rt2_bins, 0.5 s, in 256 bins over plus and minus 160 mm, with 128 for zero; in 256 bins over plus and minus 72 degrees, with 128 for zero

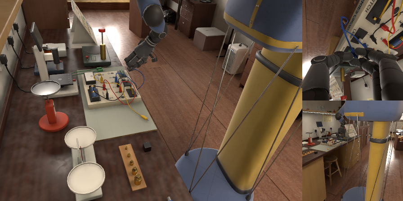R 542 -289 882, 41 -29 -87, 81 55 20, 0, tips 0 -10 159, 15 14 161, -15 1 157. Base. Camera 733 731 1431, -24 -77 -59, -97 23 9

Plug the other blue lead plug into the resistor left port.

0 153 80 109 127 127 114 255 128 121 133 128 132 131 128 132 130 128 128 128
